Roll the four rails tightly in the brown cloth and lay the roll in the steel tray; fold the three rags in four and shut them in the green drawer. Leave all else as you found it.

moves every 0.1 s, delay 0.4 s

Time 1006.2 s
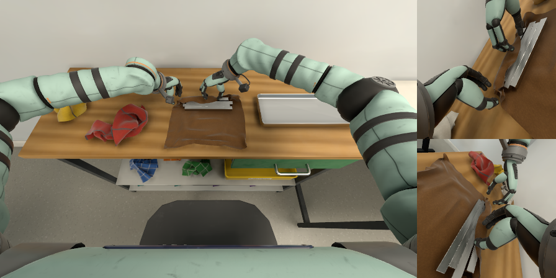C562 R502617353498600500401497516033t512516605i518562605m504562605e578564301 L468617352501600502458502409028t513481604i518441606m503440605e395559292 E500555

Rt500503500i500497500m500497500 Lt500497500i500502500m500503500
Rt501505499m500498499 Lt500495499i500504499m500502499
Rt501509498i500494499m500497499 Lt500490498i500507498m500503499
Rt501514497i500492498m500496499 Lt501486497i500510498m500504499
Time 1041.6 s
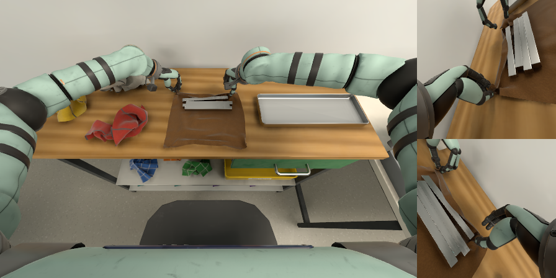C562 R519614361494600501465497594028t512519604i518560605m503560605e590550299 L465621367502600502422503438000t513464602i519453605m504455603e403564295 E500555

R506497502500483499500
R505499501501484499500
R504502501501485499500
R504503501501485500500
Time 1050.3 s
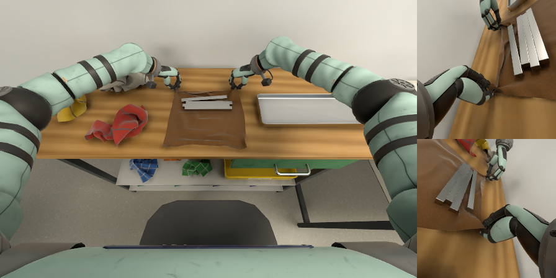C562 R527621369498600501408497540000t513538602i518548605m503545603e585563299 L464621370502600501422503438000t513463602i519453605m504455603e405564296 E500555

R501499502
L499498500
hold
hold
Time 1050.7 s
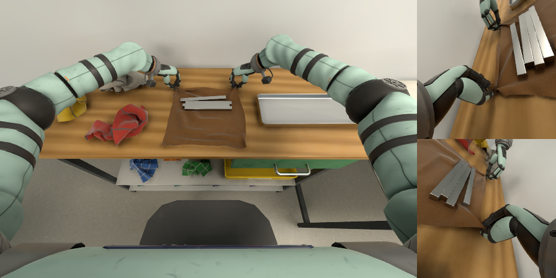C562 R528621372498600501408497540000t513538602i518548605m503545603e582563300 L464621372502600501422503438000t513463602i519453605m504455603e406564297 E500555

hold
R501500500
R501501500
R501501500t501503499i499494498m500501501
Rt500494501i500500499m500505502
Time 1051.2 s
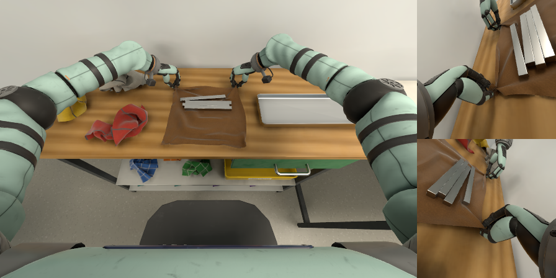C562 R528621373498600501408497540000t513538602i518548605m503545603e582564300 L463621373502600502422503438000t513463602i519453605m504455603e406564297 E500555

Rt500488502i500504500m500507502
Rt500488503
Ri500504501m500504501
Rt500495501i500503501m500503501
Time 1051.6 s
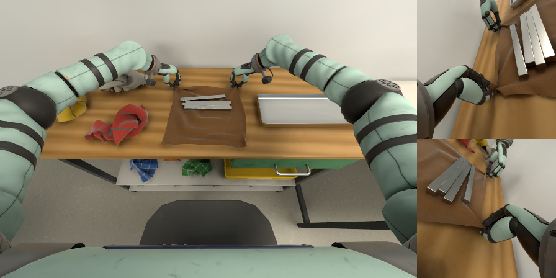C562 R529622373498600501408497540000t513538602i518548605m503545603e581564300 L463621373502600502422503438000t513463602i519453605m504455603e406564297 E500555

Rt500492500i500506500m500506500
Rt500491500i500505500
Rt500492500
Rt500494500
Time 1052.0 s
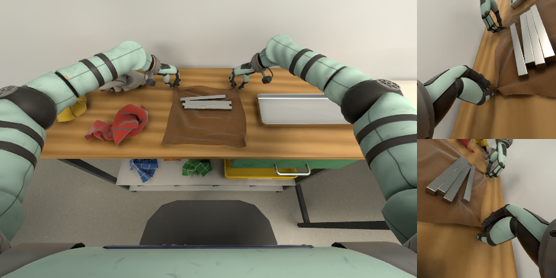C562 R529622373498600501408497540012t513527605i518552605m503552605e581564300 L463621373502600502422503438000t513463602i519453605m504455603e406564297 E500555

hold
R500498498
R500493498t500499500
R500488498t500502500e500493503
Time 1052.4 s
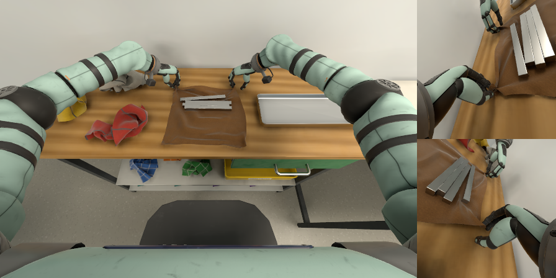C562 R529622373498600501408497540025t513520604i518557605m503558605e581564300 L463621373502600502422503438000t513463602i519453605m504455603e406564297 E500555

R499486499t500503500e499491503
R498486498500501500500t500503500
R496489495500508500500t500502500
R493493492500514500500
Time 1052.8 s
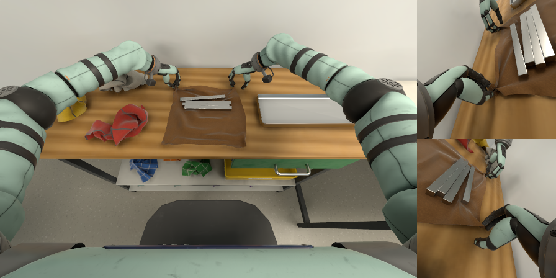C562 R529621373498600501408497540028t513517604i518557605m503558605e581564300 L463621373502600502422503438000t513463602i519453605m504455603e406564297 E500555

R491494491499517500500
R491494491499517500500
R490495490500517500500
R490495490500518500500
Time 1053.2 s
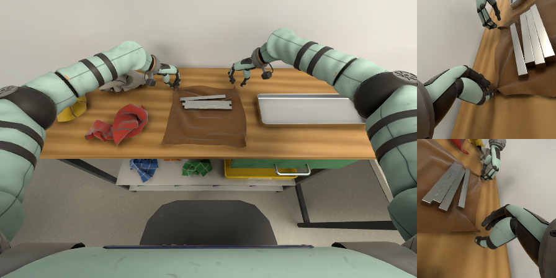C562 R528616372498600502412497547025t513520604i518557605m503558605e584559300 L463621373502600502422503438000t513463602i519453605m504455603e406564297 E500555

R490495490500518500500e496479504
R491495490499517500500
R491498491499517500500t500504500i500497500m500499500
R490502492499518500500t500501500i500499500
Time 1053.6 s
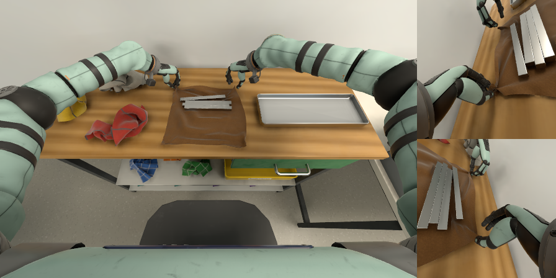C562 R523615369499600502427498569024t513521604i518557605m503558605e588552300 L463621373502600502422503438000t513463602i519453605m504455603e406564297 E500555

R490504493499518500500t500504499i500497499
R491504493500518499500t500499500i500501500
R490503492500518499500
R490503493500518500500
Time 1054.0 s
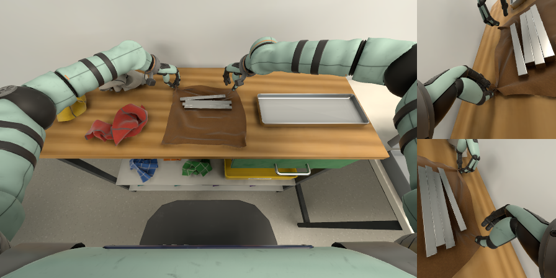C562 R519614365499600501451499587021t513523604i518556605m503557605e586545301 L463621373502600502422503438000t513463602i519453605m504455603e406564297 E500555

R490503493500517500500
R492503493500516500500
R495501495500510500500
hold
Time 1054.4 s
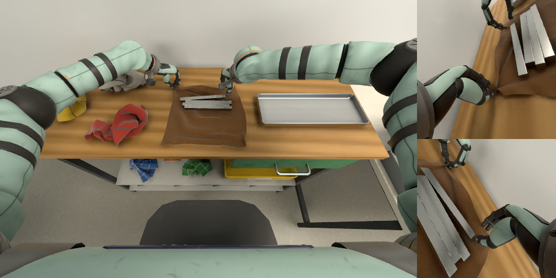C562 R515616362500600501473499596021t513522604i518556605m503557605e582546303 L463621373502600502422503438000t513463602i519453605m504455603e406564297 E500555

hold
hold
R498502498500501500500
R496505497500502500500
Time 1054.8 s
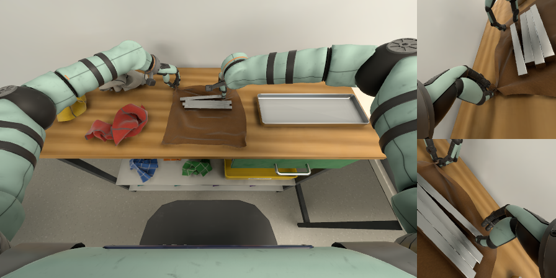C562 R512618360500600501491499600022t513522604i518557605m503557605e577547304 L463621373502600502422503438000t513463602i519453605m504455603e407564297 E500555

R497505497
R499504498
R501503499
R501503499t500502500i500498500m500498500
R500501498t500503500m500499500
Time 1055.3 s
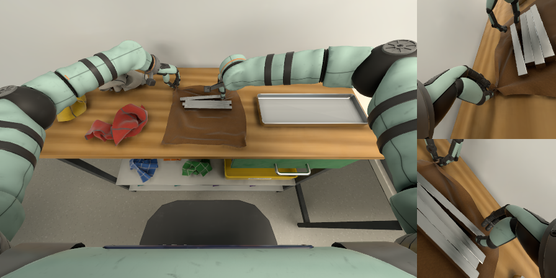C562 R511619360500600500493500600022t513522604i518557605m503557605e576548304 L463621373502600502422503438000t513463602i519453605m504455603e406564297 E500555

R500499497t501513497i500492498m500496499
Rt502524491i499484494m501492497
Rt504531485i499480491m501489495
Ri499481492
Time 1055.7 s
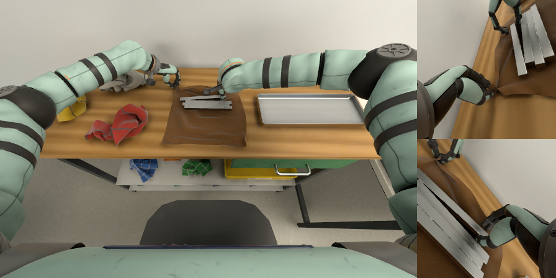C562 R511621360500600500493500600020t513523604i518556605m503556605e575550304 L463621373502600502422503438000t513463602i519453605m504455603e406564297 E500555

Rm500490496
Ri500481492
Rt504527486i500480492
Rm500489496
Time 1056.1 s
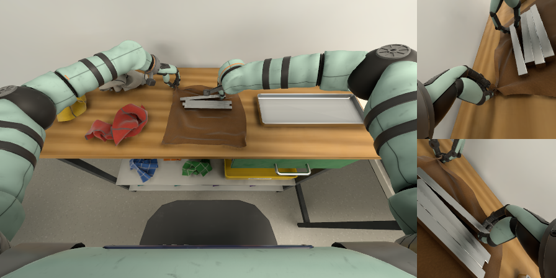C562 R511622359500600500493500600009t513531603i517552604m504553604e576550304 L463621373502600502422503438000t513463602i519453605m504455603e406564297 E500555

hold
Rt504528485i501479491
hold
hold
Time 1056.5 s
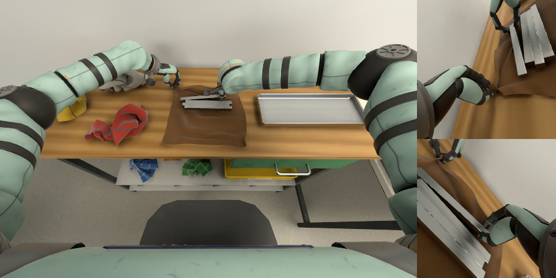C562 R511621359500600500493500600009t513531603i517552604m504553604e576550304 L463621373502600502422503438000t513463602i519453605m504455603e406564297 E500555

R501497500
R501495500
R500494500e497495501
R500494500
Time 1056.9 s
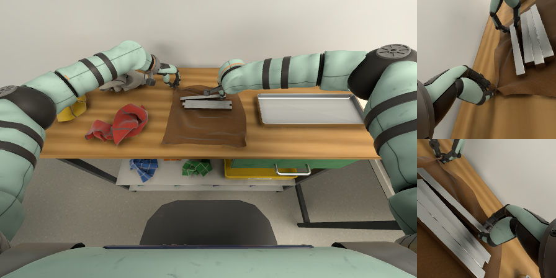C562 R511621359500600500493500600009t512531603i515552605m503552605e576550304 L463621373502600502422503438000t513463602i519453605m504455603e406564297 E500555

R500493499
R501492499
R501492499
R501492499
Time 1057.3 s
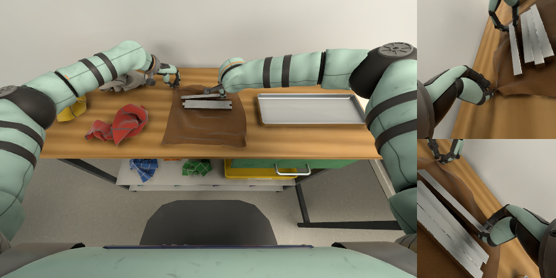C562 R511620360500600501493499600009t512530603i514552605m503552604e576548304 L463621373502600502422503438000t513463602i519453605m504455603e406564297 E500555

R501491499
R501492499
hold
R500497499
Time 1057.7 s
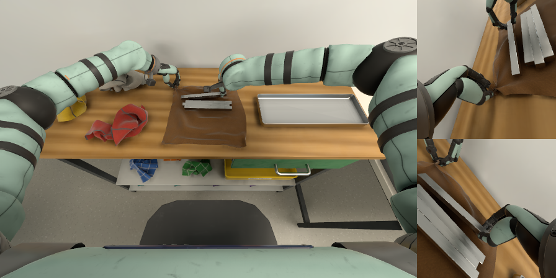C562 R512618360500600500493500600009t512530603i514552605m503552604e576547304 L463621373502600502422503438000t513463602i519453605m504455603e406564297 E500555

hold
hold
R503500501500501500500
R505503503500502500500
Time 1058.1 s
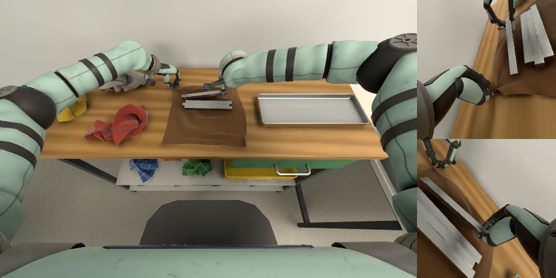C562 R512616360500600500493500600009t513530603i514552605m503552604e577545304 L463621373502600502422503438000t513463602i519453605m504455603e406564297 E500555

R506504505500502500500
R506503504500502500500
R504503502
R501503500
R500503499
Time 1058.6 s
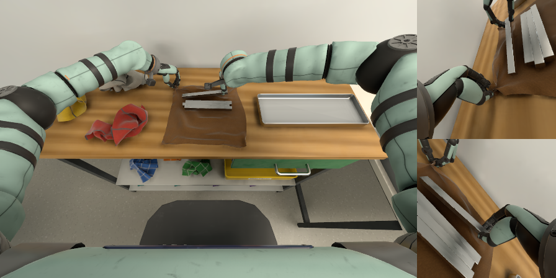C562 R513617361500600500495500600009t513530603i514552605m503552604e576547304 L463621373502600502422503438000t513463602i519453605m504455603e406564297 E500555

R500503499
R500503499
R500503498t502523490i502482493m501492497
Rt501508497i501494498m500497499
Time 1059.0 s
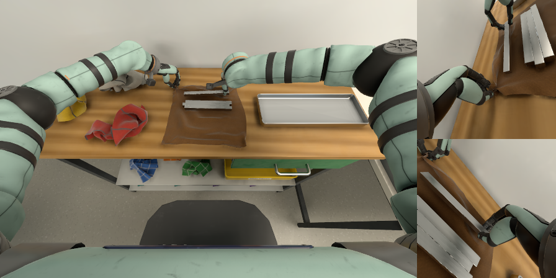C562 R514619362500600500496500600009t513530603i514552605m503552604e576548304 L463621373502600502422503438000t513463602i519453605m504455603e406564297 E500555

R500499499t500499500i500501500m500501500
Rt500499500
Rt500499500i500502500m500502500
Rt500499500i500502500m500503500
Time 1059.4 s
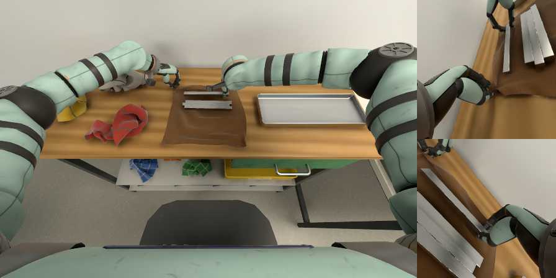C562 R514621362500600500496500600009t512530603i514552605m503552605e576549304 L463621373502600502422503438000t513463602i519453605m504455603e406564297 E500555

Rt500494500i500505500m500505500
Rt501493500i502505500
Ri503503500m501503500
Rt500497501
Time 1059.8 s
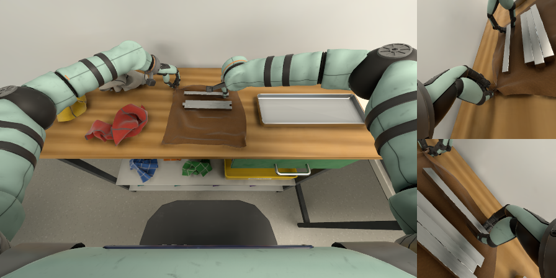C562 R514622362500600500496500600013t512527604i514554605m503553605e576549304 L463621373502600502422503438000t513463602i519453605m504455603e406564297 E500555

R500498499t500498501
R500493499
R500488498t500499500i501501500m500501500
R501487498
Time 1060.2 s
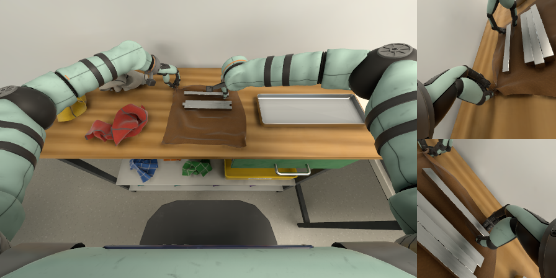C562 R514621363500600500496500600024t513521604i516559605m503558605e576549304 L463621373502600502422503438000t513463602i519453605m504455603e406564297 E500555

R500488499
R500491499
hold
hold
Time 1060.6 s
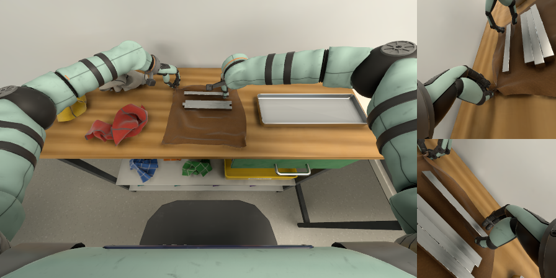C562 R514619362500600500496500600027t513519604i517559605m503559605e577547304 L463621373502600502422503438000t513463602i519453605m504455603e406564297 E500555

hold
R494499494500501500500t500498500i500502500m500503500
R488499489t500497500i500503500
R485498487501501500500t500496500i500504500m500504500
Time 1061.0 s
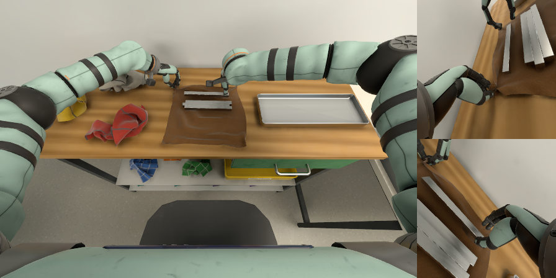C562 R514616362500600500496500600028t513519604i518559605m503559605e577546304 L463621373502600502422503438000t513463602i519453605m504455603e406564297 E500555

R484498486501501500500
R485499486501502500500t500496500i500504500m500504500e489498502
R485499486i500502500
R486498487501501500500t500495500i500504500m500504500
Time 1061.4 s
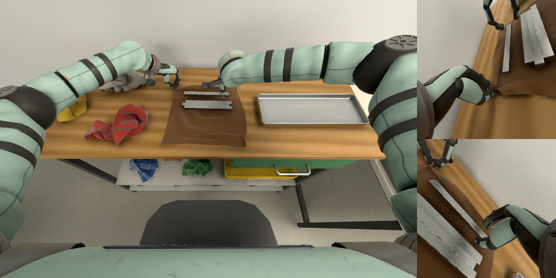C562 R511616360500600500497500600032t513517604i518562605m503562605e575546305 L463621373502600502422503438000t513463602i519453605m504455603e406564297 E500555

R486499487501501500500t500497500i500502500m500502500
R485499487t500495500i500505500m500504500
R486498487500502500500
R492498492
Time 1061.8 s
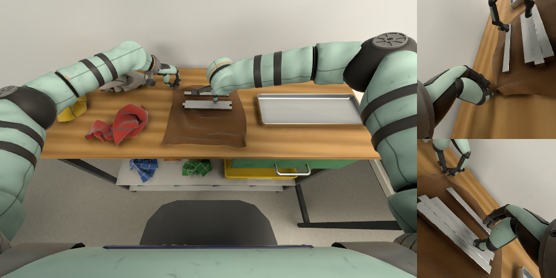C562 R503616354500600502500498600040t512513604i518566605m503566605e570546306 L463621373502600502422503438000t513463602i519453605m504455603e407564297 E500555

hold
hold
hold
hold
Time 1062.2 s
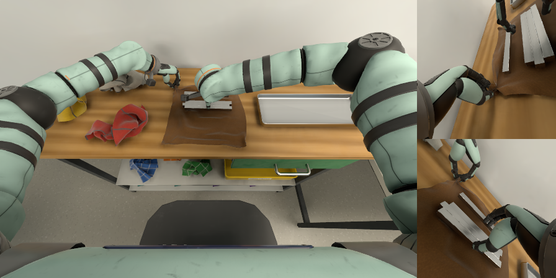C562 R498616349500600503502497600049t512509604i518570605m503570605e566546307 L463621373502600502422503438000t513463602i519453605m504455603e407564297 E500555

R500502498
R500506498
R501507499
R501507499500501500500
R501507498
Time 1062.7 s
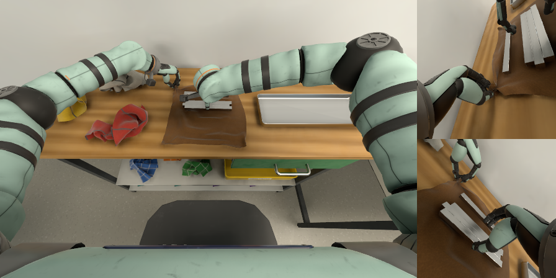C562 R498616349500600503502497600049t512508604i518570605m503570605e565546307 L463621373502600502422503438000t513463602i519453605m504455603e407564297 E500555

R500506498501501500500
R500503499
hold
hold
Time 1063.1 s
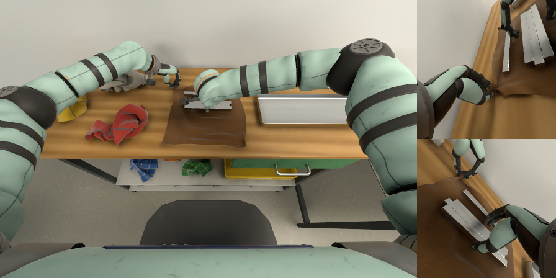C562 R498621349500600502503498600049t512508604i518570605m503570605e565549306 L463621373502600502422503438000t513463602i519453605m504455603e407564297 E500555

Rt500504500i500496500m500498500
Rt501505500i500497500m500499500
Rt501515499i500491500m500496500
Rt500502500i500498500
Rt500510499i500493500m500496500
Rt500497500i500501500m500499500
